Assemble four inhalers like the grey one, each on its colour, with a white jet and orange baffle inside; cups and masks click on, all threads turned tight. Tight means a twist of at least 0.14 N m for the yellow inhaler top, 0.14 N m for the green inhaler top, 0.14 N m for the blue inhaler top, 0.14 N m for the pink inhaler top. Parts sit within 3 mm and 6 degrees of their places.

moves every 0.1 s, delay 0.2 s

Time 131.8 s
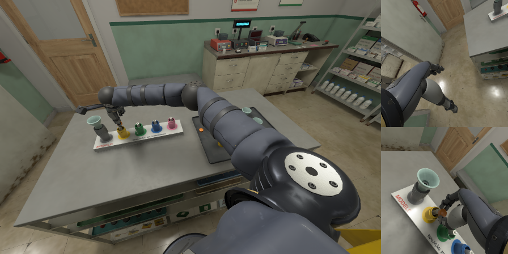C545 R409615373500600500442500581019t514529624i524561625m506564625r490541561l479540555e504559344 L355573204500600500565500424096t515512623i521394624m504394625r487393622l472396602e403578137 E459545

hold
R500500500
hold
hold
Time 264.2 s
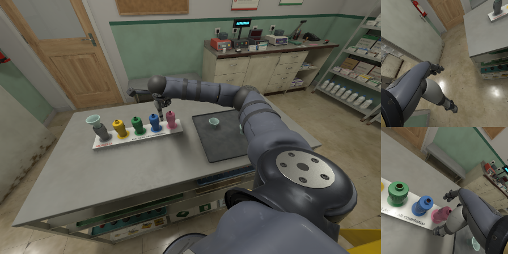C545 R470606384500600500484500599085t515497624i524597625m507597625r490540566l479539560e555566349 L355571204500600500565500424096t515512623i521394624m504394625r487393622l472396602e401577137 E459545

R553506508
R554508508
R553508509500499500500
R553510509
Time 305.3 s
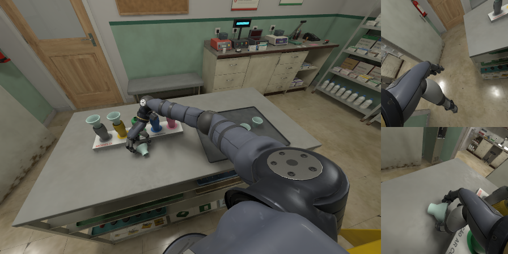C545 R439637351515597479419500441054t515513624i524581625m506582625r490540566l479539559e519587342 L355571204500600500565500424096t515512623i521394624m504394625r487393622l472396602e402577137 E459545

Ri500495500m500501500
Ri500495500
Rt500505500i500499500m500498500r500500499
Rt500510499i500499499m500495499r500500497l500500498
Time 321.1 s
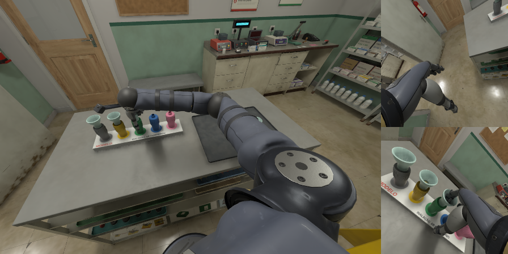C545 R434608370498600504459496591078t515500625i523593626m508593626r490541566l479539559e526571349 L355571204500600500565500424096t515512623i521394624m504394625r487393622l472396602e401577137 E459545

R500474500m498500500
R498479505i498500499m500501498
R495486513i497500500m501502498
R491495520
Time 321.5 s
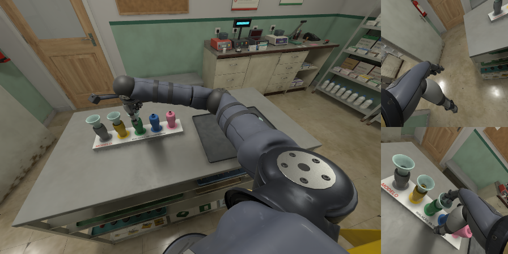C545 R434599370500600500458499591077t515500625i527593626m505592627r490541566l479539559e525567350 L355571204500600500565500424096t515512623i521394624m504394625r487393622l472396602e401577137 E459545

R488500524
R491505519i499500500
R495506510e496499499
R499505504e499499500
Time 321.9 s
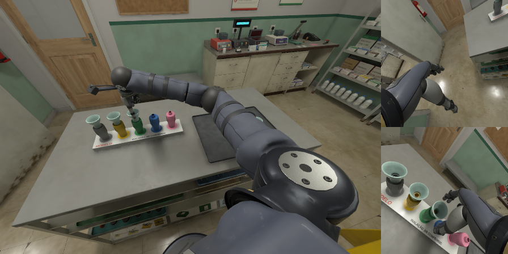C545 R430599379500600499458500591078t515500625i524593626m506594626r490541566l479539559e521566348 L355571204500600500565500424096t515512623i521394624m504394625r487393622l472396602e402577137 E459545

hold
hold
hold
hold
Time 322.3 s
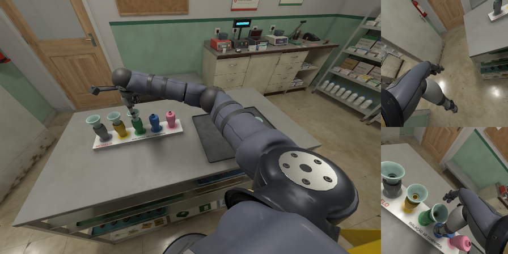C545 R430600380500600500458500591078t515500625i523593626m506594626r490541566l479539559e520566349 L355571204500600500565500424096t515512623i521394624m504394625r487393622l472396602e402577137 E459545

hold
R500504500t500503500i500497500m500495500
R500508500
R500509500i500497500
R500506500t500503500i500497500m501495500
Ri500497500m501495500
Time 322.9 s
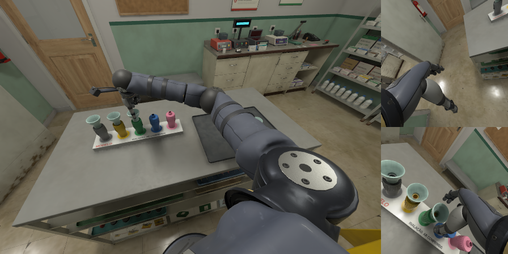C545 R430602380500600500458500591072t515503625i523591626m506589626r490541566l479539559e520567348 L355571204500600500565500424096t515512623i521394624m504394625r487393622l472396602e402577137 E459545

Rt500503500i500497500m500495500
Rt500503500i500497500m500495500
Ri500497500m500495500
Rt500503500i500497500m500495500
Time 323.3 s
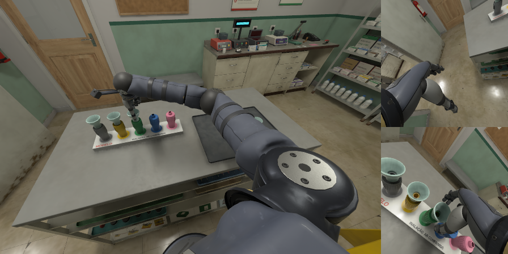C545 R430603380500600500458500591065t515505625i523587626m506584626r490541566l479539559e520567348 L355571204500600500565500424096t515512623i521394624m504394625r487393622l472396602e402577137 E459545

Ri500496500m500494500
Rt500503500m500499500
R500498500t500503500i500496500
Rt500503500i500496500
R500498499t500503500i500496500
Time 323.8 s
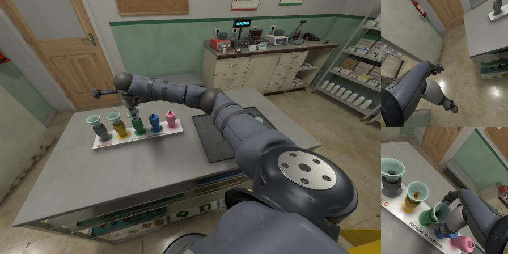C545 R430603380500600500458500591057t515509625i523582626m506580626r490541566l479539559e520567348 L355571204500600500565500424096t515512623i521394624m504394625r487393622l472396602e402577137 E459545

Rt500503500i500495500
Rt500499500i500500499
Rt500503499i500498499m500497499r500500499
Rt501505500i500497500m500496499r500500497l501500498
Ri500497500r500500498
Rt500500501i500502501m500501500
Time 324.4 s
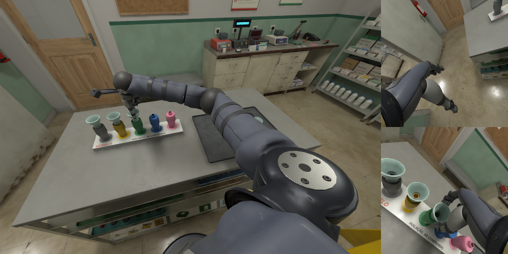C545 R430603380500600500458500591054t515511624i524580625m506580626r490541565l479539559e520567348 L355571204500600500565500424096t515512623i521394624m504394625r487393622l472396602e402577137 E459545

R501500500t500491500i500510500m500510500r500500501l500500501
Rt500486500i500516500m500516500r500500502
R501499500t500487499i500514499m500515499
R503492500l500500501
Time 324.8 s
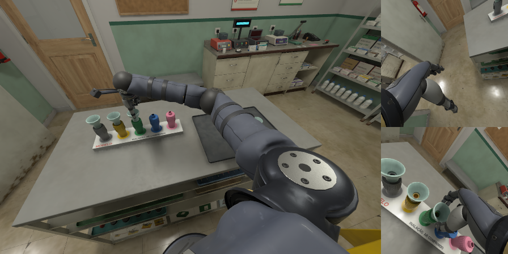C545 R430603380500600500458500591062t515508625i524585626m507585626r490541564l479539558e521567348 L355571204500600500565500424096t515512623i521394624m504394625r487393622l472396602e402577137 E459545

R508486501500501500500m500503500
R523487502500503500500
R539494504500505500500t500499500
R551499506500506500500e545500506
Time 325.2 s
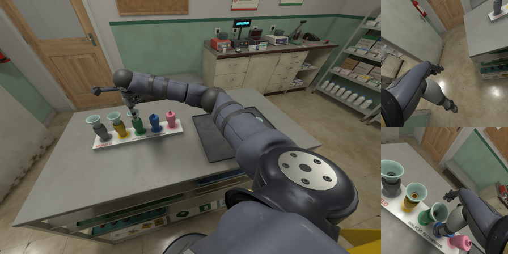C545 R432599380500600500459500591084t515497624i524597625m507597625r490541566l479539559e524566349 L355572204500600500565500424096t515512623i521394624m504394625r487393622l472396602e402577137 E459545

R556502506500506500500e549498504
R557504506499506500500
R556505505499507499500
R556505505500507499500
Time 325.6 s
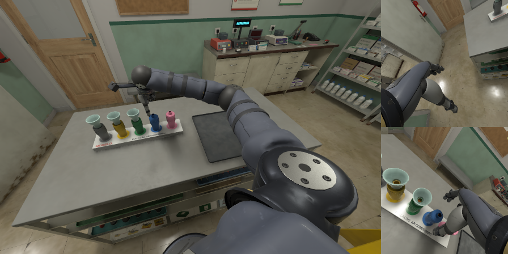C545 R454598382499600500467499594085t515497624i524597625m507597626r490541566l479539559e545565351 L355571204500600500565500424096t515512623i521394624m504394625r487393622l472396602e401577137 E459545

R557506506500507500500
R557506506499507500500
R557507506499507499500
R556507506500506500500
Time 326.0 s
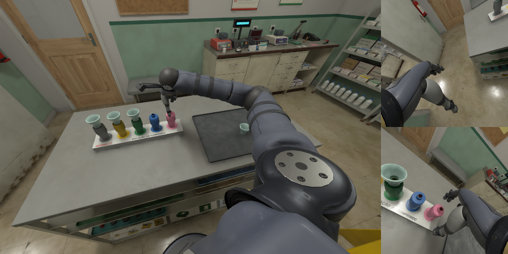C545 R479600385499600500477500597085t515497624i524597625m507597626r490541566l479539559e567565347 L355571204500600500565500424096t515512623i521394624m504394625r487393622l472396602e401577137 E459545

R556507506500506500500
R556507505500507500500
R556508505500507500500
R556508506500507499500
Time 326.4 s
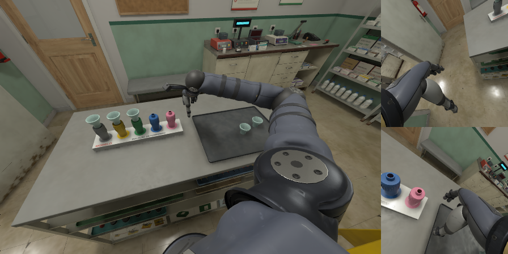C545 R506604387499600500488500599085t515497624i524597625m507597626r490541566l479539559e586561337 L355571204500600500565500424096t515512623i521394624m504394625r487393622l472396602e401577137 E459545

R556508506499507499500
R556508506500506500500
R556509506500506500500
R556510505500507500500
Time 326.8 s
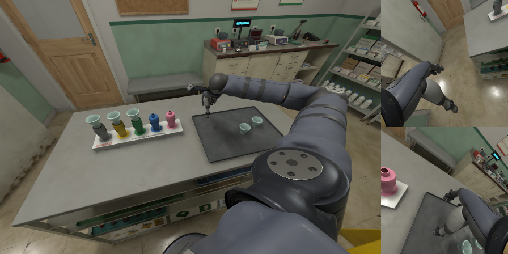C545 R527607389500600500497500600085t515497624i524597625m507597626r490541566l479539559e601553324 L355571204500600500565500424096t515512623i521394624m504394625r487393622l472396602e401577137 E459545

R556509506500507500500
R556510506500507500500e516485474
R556510506500507500500e513489477
R555510506500507500500
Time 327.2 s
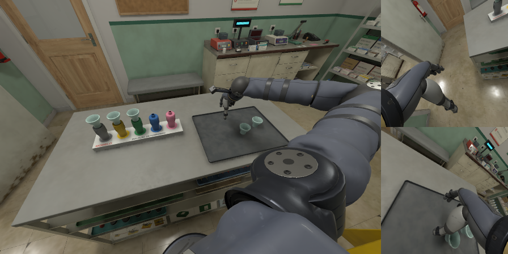C545 R551611392500600500507500600085t515497624i524597625m507597626r490541566l479539559e609544313 L355571204500600500565500424096t515512623i521394624m504394625r487393622l472396602e401577137 E459545

R556511505500507499500
R556512505500506499500
R555512505500506500500
R551513506500506500500
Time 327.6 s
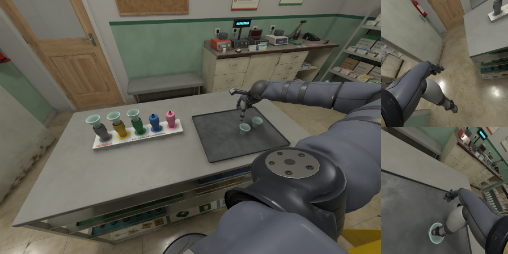C545 R578617394500600500518500598085t515497624i524597625m507597626r490541566l479539559e613540305 L355571204500600500565500424096t515512623i521394624m504394625r487393622l472396602e401577137 E459545

R546513505500506500500
R534512503500504500500
R521510502501503499500
R509506501
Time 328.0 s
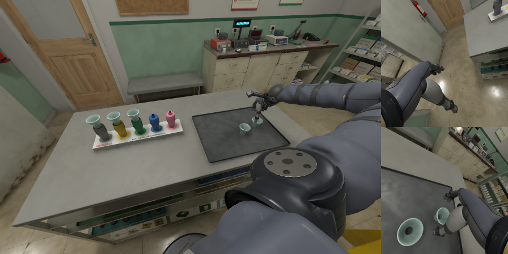C545 R596622396499600500525501597085t515497624i524597625m507597626r490541566l479539559e613539303 L355571204500600500565500424096t515512623i521394624m504394625r487393622l472396602e401577137 E459545

hold
hold
hold
hold
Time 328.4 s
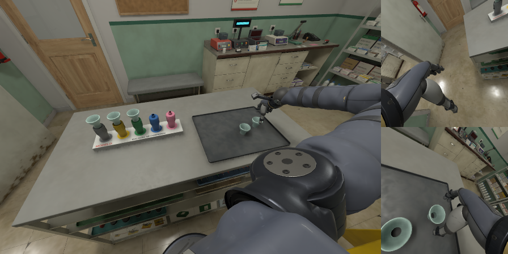C545 R600624396500600500527500596085t515497624i524597625m507597626r490541566l479539559e613539303 L355571204500600500565500424096t515512623i521394624m504394625r487393622l472396602e401577137 E459545

R500506500t500505500i500494500m500496500
R500511500
R500513500t500505500i500494500m500496500
R500511500t500505500i500494500m500495500
R500509500t500505500i500494500m500495500
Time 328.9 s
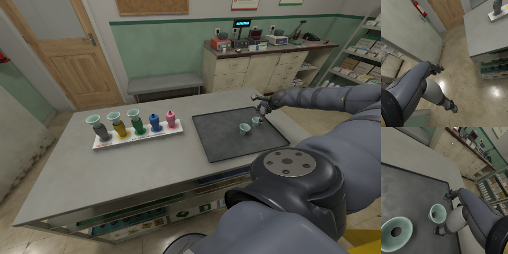C545 R600627396500600500527500596077t515501624i524591625m507594626r490541566l479539559e613540305 L355571204500600500565500424096t515512623i521394624m504394625r487393622l472396602e401577137 E459545

R500507500t500505500i500494500m500495500
Rt500505500i500494500m500495500
Rt500505500i500494500m500495500
Rt500505500i500495500m500495500
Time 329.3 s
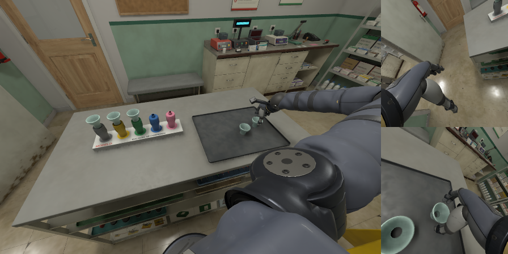C545 R600631396500600500527500596064t515507624i524584625m506587626r490541566l479539559e613541306 L355571204500600500565500424096t515512623i521394624m504394625r487393622l472396602e401577137 E459545

Rt500504500i500495500m500495500
Rt500504500i500495500m500495500
R500500500t500499500i500501500m500495500
Ri500501500m500495500
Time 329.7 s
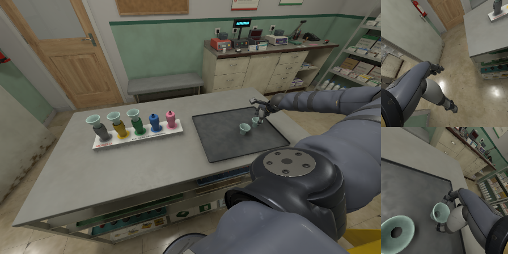C545 R600631396500600500527500596055t515510624i524579625m506582626r490541566l479539559e613541306 L355571204500600500565500424096t515512623i521394624m504394625r487393622l472396602e401577137 E459545

Rm500494500
R499498500t500503500i500499500m500499499
R493487499499499500500t500508500i500497500m500498499r500500499l500501499e503500494
R484474499500498500500t500509500m500499499r500500497l501500497
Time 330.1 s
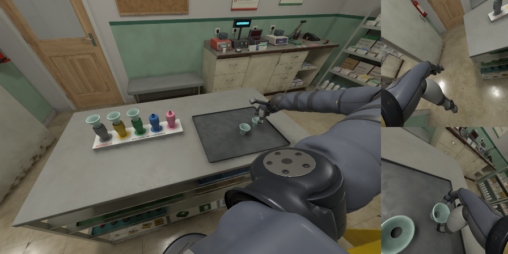C545 R600631396500600500527500596055t515509624i524580625m506577626r490541566l479539559e613541306 L355571204500600500565500424096t515512623i521394624m504394625r487393622l472396602e401577137 E459545

R469469498500497500500i500497500m500497500
R457470496500496500500r500500497l501500497
R449474496500495500500m500496499r500500497l500500498
R448478497500494500500l500501498
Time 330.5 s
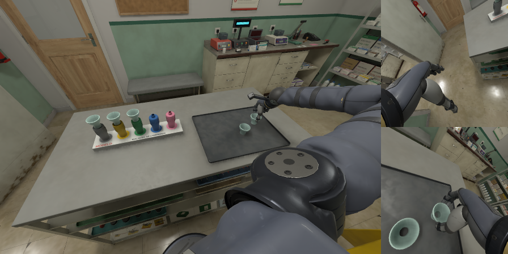C545 R590620396500600500524500597052t515511625i524579625m506578626r490541563l479539557e613540304 L355571204500600500565500424096t515512623i521394624m504394625r487393622l472396602e401577137 E459545

R446482497499494501500
R446483496500494501500r499501498l500501499
R445485496500494500500
R445487496500494500500
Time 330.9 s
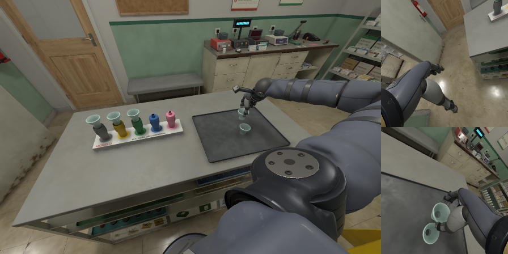C545 R567611394500600500515500599052t515511625i524579625m506578625r491541561l479540555e611542308 L355571204500600500565500424096t515512623i521394624m504394625r487393622l472396602e401577137 E459545

R444488496499495500500
R444488497500495500500
R444489496500494501500
R444490496500494500500
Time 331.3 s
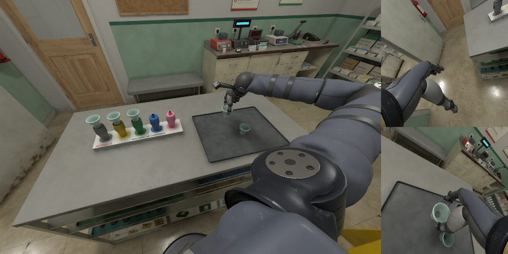C545 R541605392500600500506500600052t515511625i524579625m506578625r490541559l479540554e605549320 L355571204500600500565500424096t515512623i521394624m504394625r487393622l472396602e401577137 E459545

R444491496500494500500
R444491496500494500500
R444492496500494500500e463515529
R444493496500494500500e457513528
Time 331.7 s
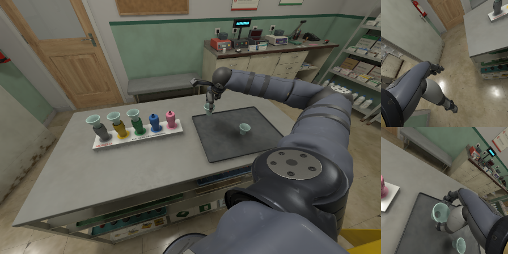C545 R520601391500600500498500600052t515511625i524579625m506578625r490541559l479540554e592558333 L355571204500600500565500424096t515512623i521394624m504394625r487393622l472396602e401577137 E459545

R443492496500494501500e456512525
R443494495500494501500
R444495496500494500500
R444496496500494500500
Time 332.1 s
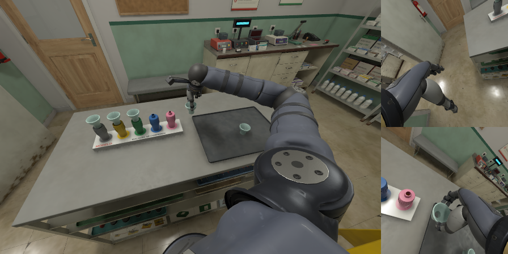C545 R492598389500600500488500599052t515511625i524579625m506578625r490541559l479540554e573564344 L355571204500600500565500424096t515512623i521394624m504394625r487393622l472396602e401577137 E459545

R443496496500494500500
R444497496501495500500
R447499496501495500500e454501506
R453501496500495501500e460499503
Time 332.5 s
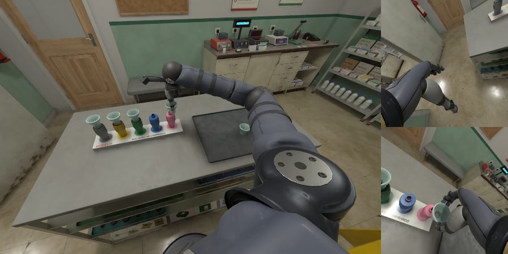C545 R471596387500600499481501598052t515511625i524579625m506578625r490541559l479540554e551567350 L355571204500600500565500424096t515512623i521394624m504394625r487393622l472396602e402577137 E459545

R466503497500496501500e471499501
R481505498
R491503500
R496502500
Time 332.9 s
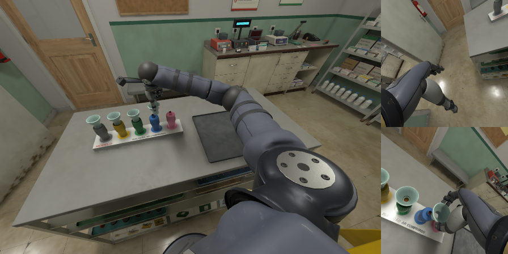C545 R453597386500600500475500597052t515511625i524579625m506578625r490541559l479540554e538567351 L355572204500600500565500424096t515512623i521394624m504394625r487393622l472396602e402577137 E459545

hold
R500500500500499500500t501506500i499497500m500497500l500500499
hold
hold
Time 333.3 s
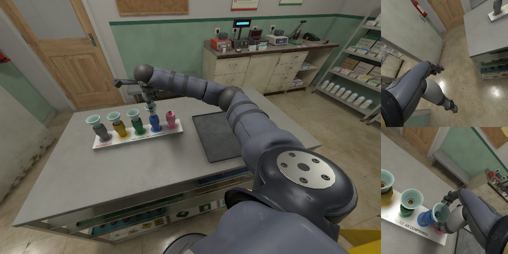C545 R451598386500600500475500597052t515511625i524579625m506578625r490541559l479540554e537567351 L355571204500600500565500424096t515512623i521394624m504394625r487393622l472396602e402577137 E459545

hold
R501502500499500501500
R501503500499500502500
R501505500499500502500
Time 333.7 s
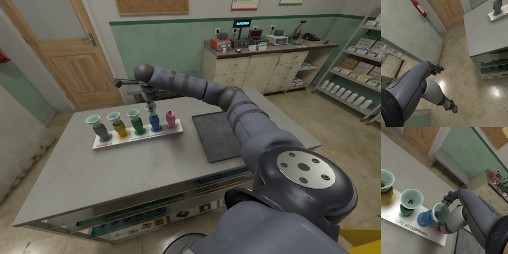C545 R451598386500600500474500597052t515511625i523579626m506578626r490541559l478540553e537567351 L355571204500600500565500424096t515512623i521394624m504394625r487393622l472396602e402577137 E459545

R500505500
R500506500
R500507500
R500509500
